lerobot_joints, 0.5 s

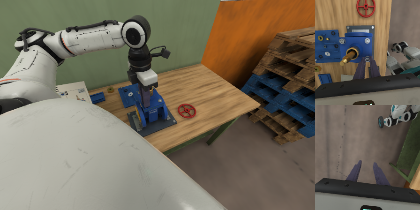R joints -8 125 1 72 125 -93 9, 382 -588 1128, 0 0 -100, 40 92 0, 45. L joints 94 72 -80 130 100 -100 -140, 334 291 993, 0 0 -100, -31 -95 0, 16. Torso joints 363. Base. Head 40 49. Camera 130 50 1330, 50 43 -75, 64 -76 0
{"right_j1.pos": -8.3, "right_j2.pos": 124.8, "right_j3.pos": 0.5, "right_j4.pos": 71.5, "right_j5.pos": 125.5, "right_j6.pos": -92.5, "right_j7.pos": 8.9, "right_grip.pos": 35, "left_j1.pos": 94.0, "left_j2.pos": 72.4, "left_j3.pos": -80.4, "left_j4.pos": 129.7, "left_j5.pos": 99.6, "left_j6.pos": -99.7, "left_j7.pos": -140.0, "left_grip.pos": 13, "t1.pos": 363.4, "forward.pos": 0.0, "left.pos": 0.0, "turn_left.pos": 0.0, "pan.pos": 40.1, "tilt.pos": 48.7}

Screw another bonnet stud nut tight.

{"right_j1.pos": -8.3, "right_j2.pos": 124.9, "right_j3.pos": 0.6, "right_j4.pos": 71.5, "right_j5.pos": 125.5, "right_j6.pos": -92.6, "right_j7.pos": 8.8, "right_grip.pos": 35, "left_j1.pos": 97.0, "left_j2.pos": 72.6, "left_j3.pos": -83.6, "left_j4.pos": 129.7, "left_j5.pos": 100.0, "left_j6.pos": -98.8, "left_j7.pos": -155.9, "left_grip.pos": 20, "t1.pos": 362.7, "forward.pos": 0.0, "left.pos": 0.0, "turn_left.pos": 0.0, "pan.pos": 40.1, "tilt.pos": 48.7}
